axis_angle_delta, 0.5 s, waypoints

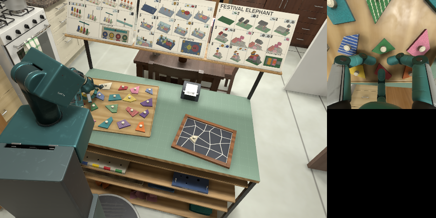R 565 104 61, 1 -1 -100, -81 59 -1, 28, tips 0 -23 136, 20 11 136, -19 11 136. Base. Camera -359 -287 965, 70 -5 -71, 1 -100 8

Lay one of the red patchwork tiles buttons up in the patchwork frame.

position: 0.4 8.1 -2.3; rotation: 0.05 0.04 1.00 10.1; gripper: 2.9; thumb: 0.0 0.0 0.0; index: 0.0 0.0 0.0; middle: 0.0 -0.1 0.0
base: 0.0 0.0 0.0
